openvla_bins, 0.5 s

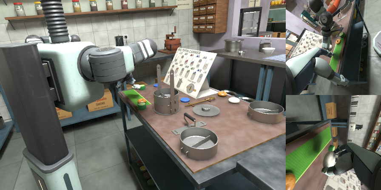R -50 -56 1208, 64 61 47, -34 -32 88, 35, tips 13 7 105, 13 72 105, 6 38 53, -8 35 47. L -282 -134 1206, 10 93 36, -96 -1 28, 81, tips 13 11 103, 20 -86 105, 5 -90 105, -8 -34 55. Base. Camera 1268, -9 -92 -37

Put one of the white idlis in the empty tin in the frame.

164 120 44 130 143 132 63 128 128 128 128 128 128 128 128 128 128 129 127 128 128 128 128 128 128 255 128 128 128 128 128 128 128 128 128 128 128 128 128 128 128
